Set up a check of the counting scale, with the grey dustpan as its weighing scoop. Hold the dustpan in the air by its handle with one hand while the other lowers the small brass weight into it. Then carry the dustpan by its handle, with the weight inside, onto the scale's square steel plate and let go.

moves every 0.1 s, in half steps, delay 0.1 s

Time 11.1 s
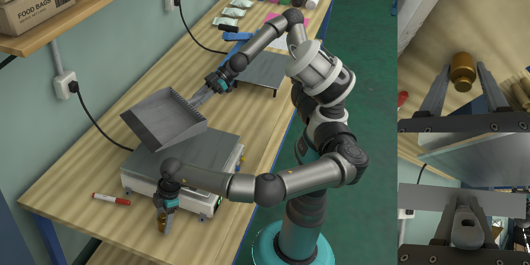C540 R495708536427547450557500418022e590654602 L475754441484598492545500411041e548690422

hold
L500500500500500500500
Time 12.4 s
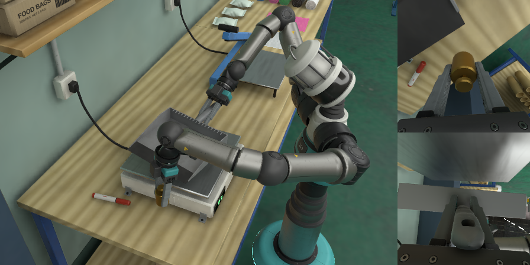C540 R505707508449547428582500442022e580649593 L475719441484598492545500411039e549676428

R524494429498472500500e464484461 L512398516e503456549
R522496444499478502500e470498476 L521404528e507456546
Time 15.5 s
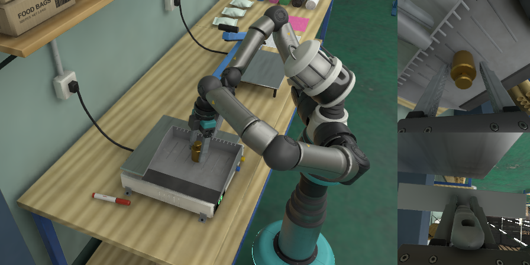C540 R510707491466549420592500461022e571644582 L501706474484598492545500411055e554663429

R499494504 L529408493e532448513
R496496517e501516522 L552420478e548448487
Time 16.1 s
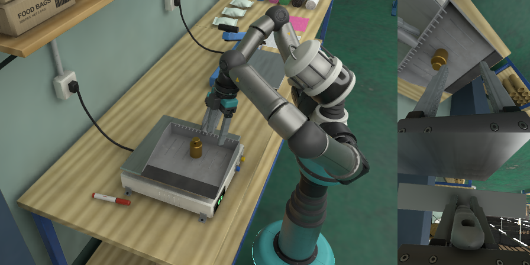C540 R508708498467549419592500462022e573645585 L517684467484598492545500411055e569649425

R472514582e509528537 L546492477e541490472
R474522576e502530534 L524496488e524492488
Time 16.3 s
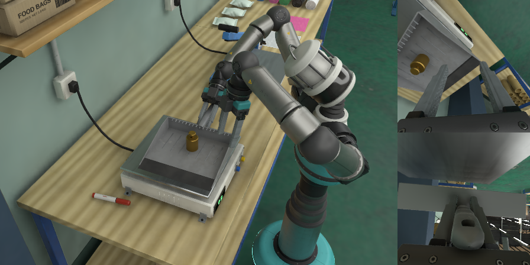C540 R505709507466548419592500461022e574647588 L524683463484598492545500411055e574649419

R478528565e495534532
R482536547e491538531
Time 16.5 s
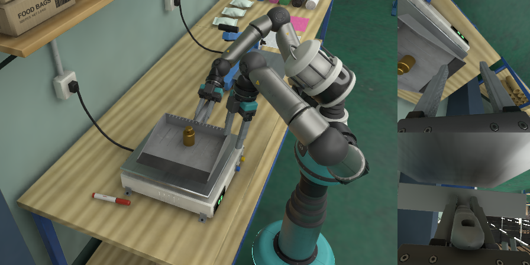C540 R502712516466548419592500461022e574649591 L527682462484598492545500411055e577647418

R489540531e486540530 L500500500
R495536515e487538525 L502500500
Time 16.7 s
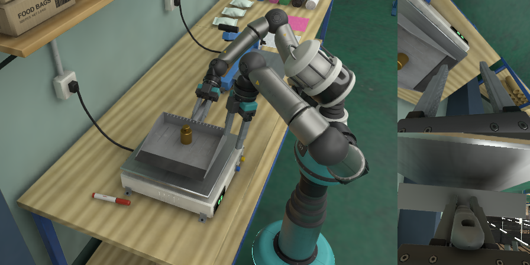C540 R500716521466548419592500461022e573652593 L527682462484598492545500411055e577647418

R499530506e488534521
R500520500e492528518
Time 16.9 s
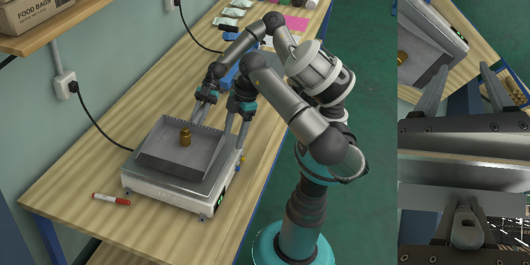C540 R499721523466548419592500461022e572655595 L527682462484598492545500411055e577647418

R502512500e495522515
Re498516511
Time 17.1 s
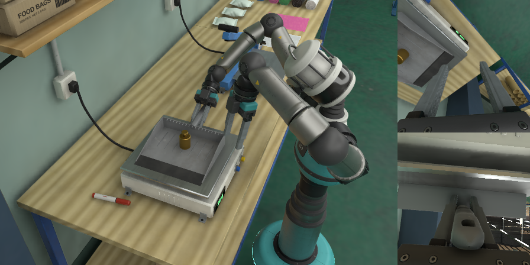C540 R499724524465548420592500461022e570657596 L527682462484598492545500411055e577647418

hold
R502500500
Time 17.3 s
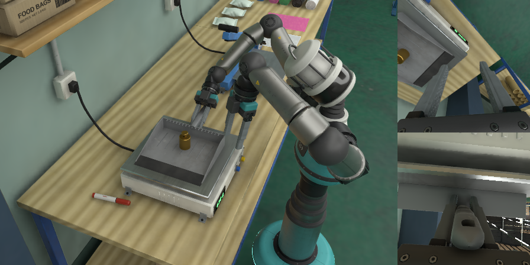C540 R499724524465547419592500461022e570658597 L527682462484598492545500411055e577647418

hold
hold
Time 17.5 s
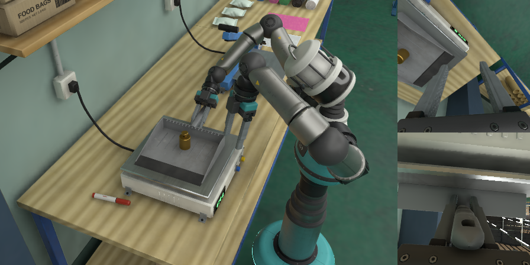C540 R499724524465548419592500461022e570658597 L527682462484598492545500411055e577647418

R502502500
R502504500
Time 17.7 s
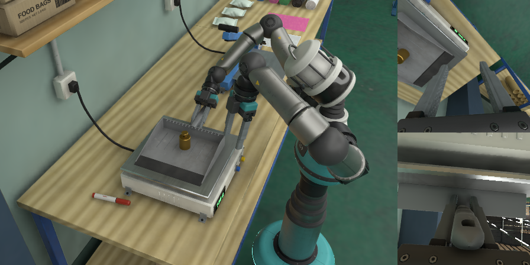C540 R499724524465548419592500461022e570658597 L527682462484598492545500411055e577647418

R502504500
R502504500
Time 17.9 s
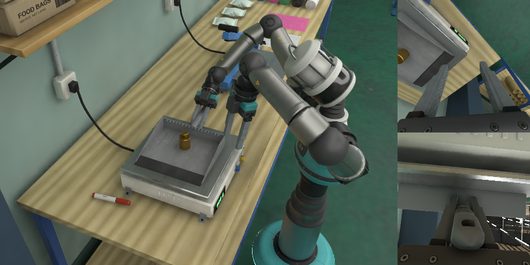C540 R499725524465547419592500461022e570659597 L527682462484598492545500411055e577647418

hold
hold
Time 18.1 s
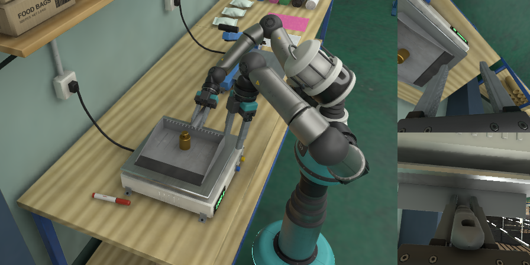C540 R499725524465547419592500461022e570659597 L527682462484598492545500411055e577647418

R500498500
hold
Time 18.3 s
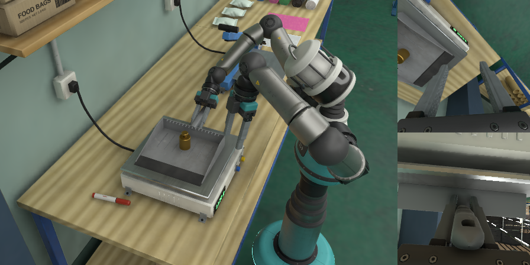C540 R499725524465547419592500461022e570659597 L527682462484598492545500411055e577647418

hold
hold
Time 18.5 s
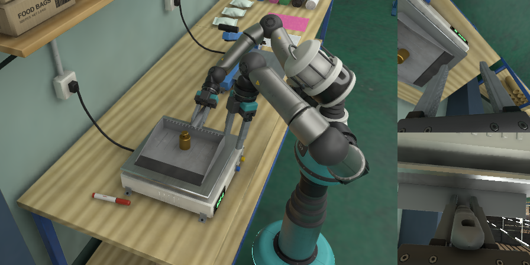C540 R499724524465548419592500461022e570658597 L527682462484598492545500411055e577647418

R500502500500500500526
hold
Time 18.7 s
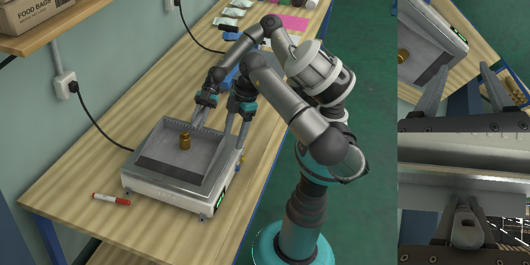C540 R499724524465548419592500461022e570658597 L527682462484598492545500411055e577647418

hold
hold
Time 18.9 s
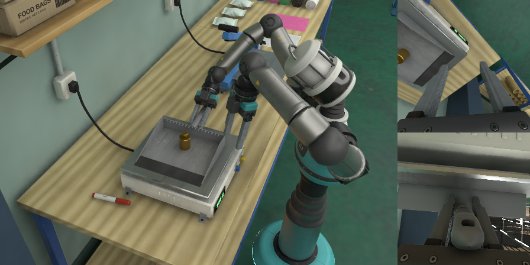C540 R499725523465549420592500461033e570658597 L527682462484598492545500411055e577647418

hold
hold
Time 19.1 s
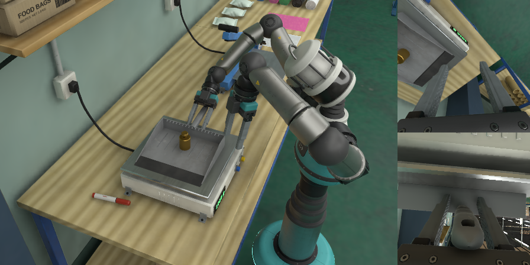C540 R499725523465548419592500461048e570658597 L527682462484598492545500411055e577647418

R501494504498500500500
R504476509
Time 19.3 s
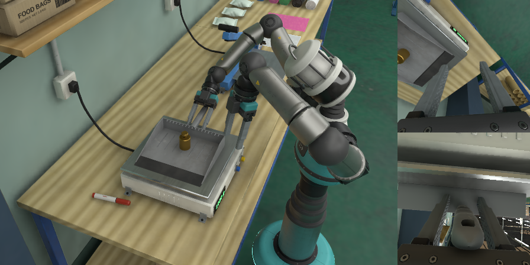C540 R499725523465548419592500461048e570658597 L527682462484598492545500411055e577647418

R508452519
R515432531
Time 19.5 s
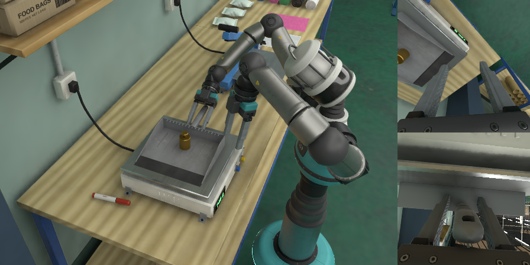C540 R500722524465548419592500461048e572657597 L527682462484598492545500411055e577647418

R518424541e557468499
R519432545e557482505
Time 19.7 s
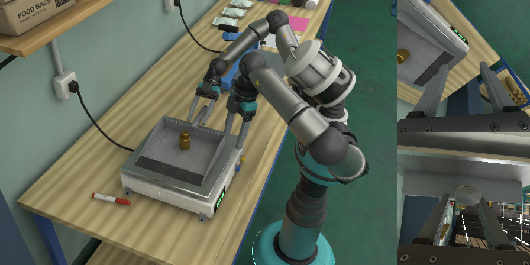C540 R501715528465548419592500461048e577652596 L527682462484598492545500411055e577647418

R518448543e547494510
R514462536e535500510
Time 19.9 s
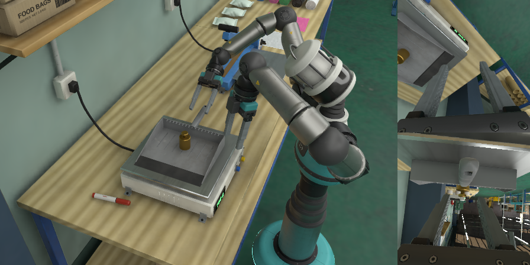C540 R503707533465547419592500461048e583650596 L527682462484598492545500411055e577647418

R510476526
R505490513
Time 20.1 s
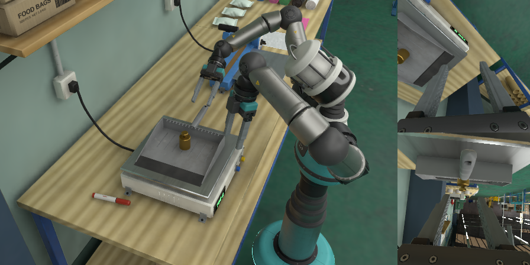C540 R505703537465548419592500461048e588650597 L527682462484598492545500411055e577647418

hold
hold
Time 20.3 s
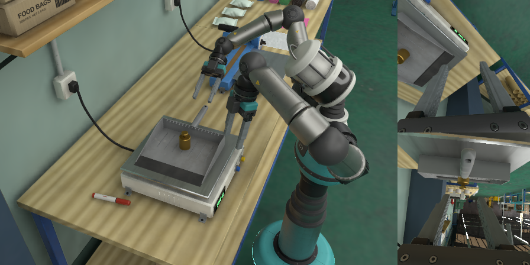C540 R506702539465547419592500461048e589650598 L527682462484598492545500411055e577647418

hold
hold
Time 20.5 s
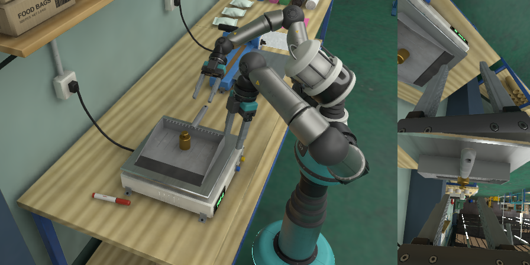C540 R506702538465548419592500461048e589650598 L527682462484598492545500411055e577647418

hold
hold
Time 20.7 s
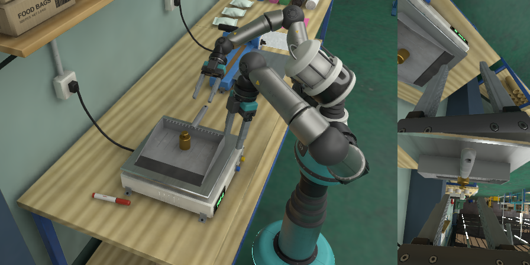C540 R506702538465548419592500461048e589650598 L527682462484598492545500411055e577647418

hold
hold
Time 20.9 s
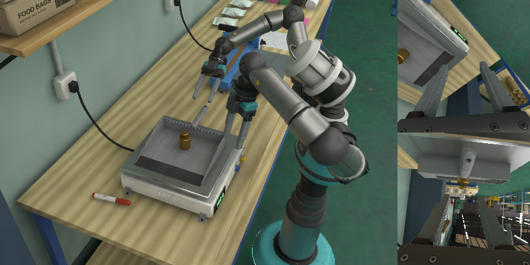C540 R506702538465548419592500461048e589650598 L527682462484598492545500411055e577647418

hold
hold
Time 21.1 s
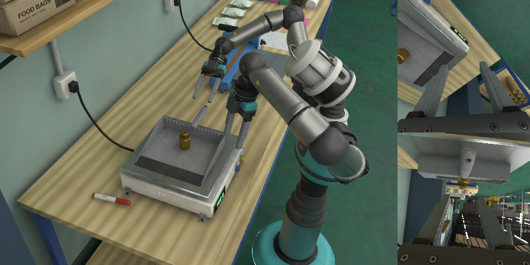C540 R506702538465548419592500461048e589650598 L527682462484598492545500411055e577647418

done
